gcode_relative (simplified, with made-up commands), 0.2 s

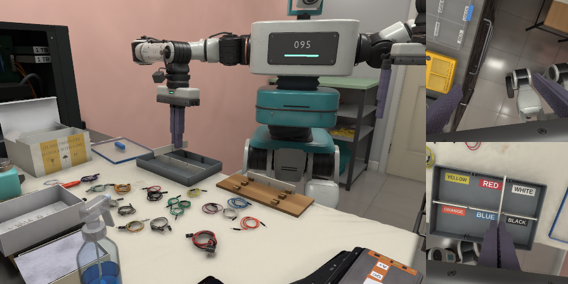R 343 -342 67, 7 -3 -100, -40 -92 0, 2. L 314 265 182, 0 0 -100, 0 -100 0, 128. Camera 1098 -42 331, -92 -23 -31, -24 97 0

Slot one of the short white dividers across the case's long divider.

T1 G91 G1 X-3.0 Y-7.6 Z-5.3 A0.0 B0.2 C-1.0 S0.0
